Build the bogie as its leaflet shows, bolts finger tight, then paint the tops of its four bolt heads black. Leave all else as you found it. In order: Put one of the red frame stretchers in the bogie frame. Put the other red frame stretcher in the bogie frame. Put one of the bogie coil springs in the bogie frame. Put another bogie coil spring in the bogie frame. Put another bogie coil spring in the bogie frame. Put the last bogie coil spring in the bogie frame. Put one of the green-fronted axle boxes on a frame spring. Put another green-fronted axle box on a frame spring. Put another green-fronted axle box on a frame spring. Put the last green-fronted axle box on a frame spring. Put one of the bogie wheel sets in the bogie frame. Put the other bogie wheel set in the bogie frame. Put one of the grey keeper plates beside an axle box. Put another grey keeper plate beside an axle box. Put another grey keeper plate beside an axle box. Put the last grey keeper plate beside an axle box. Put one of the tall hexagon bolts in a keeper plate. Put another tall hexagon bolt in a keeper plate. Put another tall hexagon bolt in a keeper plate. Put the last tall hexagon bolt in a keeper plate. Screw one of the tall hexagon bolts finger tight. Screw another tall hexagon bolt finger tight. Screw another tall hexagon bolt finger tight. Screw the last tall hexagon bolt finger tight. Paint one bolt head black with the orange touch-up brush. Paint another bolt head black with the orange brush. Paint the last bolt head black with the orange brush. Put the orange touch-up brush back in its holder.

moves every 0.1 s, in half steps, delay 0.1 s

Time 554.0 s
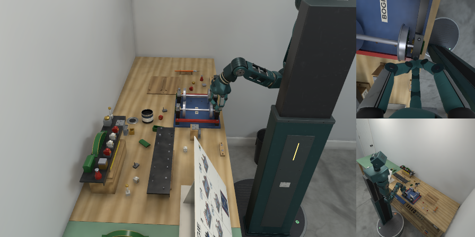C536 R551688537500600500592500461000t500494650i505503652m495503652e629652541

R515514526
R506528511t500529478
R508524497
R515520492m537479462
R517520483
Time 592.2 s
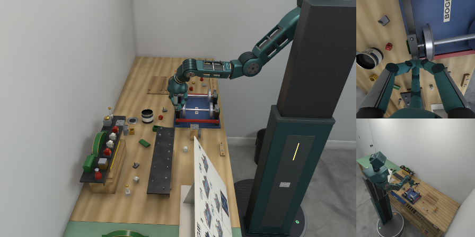C536 R500691538500600500573500432000t500493652i506503652m494503653e577630535

R488500526t500533475i462478460m539477459
R504500535
R519504530
R526504522
R520494507
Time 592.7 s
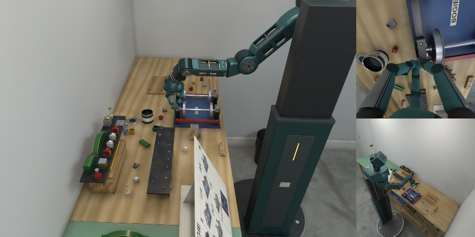C536 R498690543499600500573501432000t500494652i505503652m495503653e577631537

R517480496t500530477i465480465m536479463
R515480476t500524482i470483473m531482471
R516492463t500518487i477487481m524486480
R509514471t500512492i484491488m516490487
R501528490t500505497i492496495m508495494
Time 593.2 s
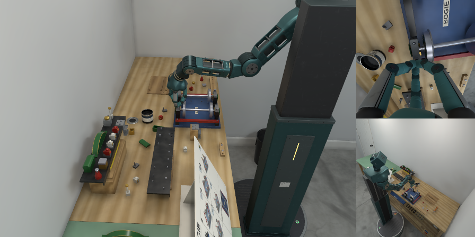C536 R501687540500600500573500432000t500494652i505503652m495503653e580632536

R490524499t500501499i498499499m503498498
R484520500t500506497i490494494m511494493
R476512506t500520487i475486480m526485479
R476504516t500531477i464479463m537478462
R488500526t500532476i463478461m538478460
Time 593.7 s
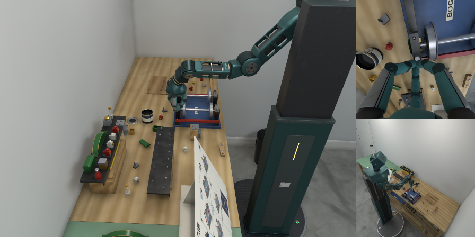C536 R499691538501600500573499432000t500493651i505503651m494503652e576629535

R501500535
R515504532i463479462
R523504525
R521492513
R517480499t500529479i466480466m536479464
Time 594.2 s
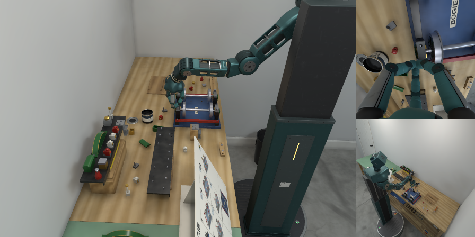C536 R498690544499600500573501432000t500494651i504503651m495503652e577630537

R517480478t500523484i471483475m530483473
R514490462t500517489i478487482m523487481
R509512471t500511493i485491489m516491488
R499528489t500504497i493496496m508496495
R490524499t500500499i498499499m503499498
